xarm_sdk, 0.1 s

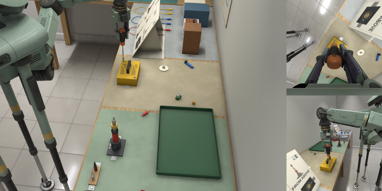R 679 -92 221, 0 0 -100, 93 -37 0, 30. Base. Camera -290 -1069 1038, 56 48 -67, 65 -76 0
arm.set_servo_cartesian([679.4, -92.5, 220.7, -179.8, -0.1, 68.2])
arm.set_gripper_position(216)
base.move(0.0, 0.0, 0.0)

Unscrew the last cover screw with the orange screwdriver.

arm.set_servo_cartesian([679.5, -93.0, 220.6, -179.8, 0.0, 37.3])
arm.set_gripper_position(0)
base.move(0.0, 0.1, 0.0)
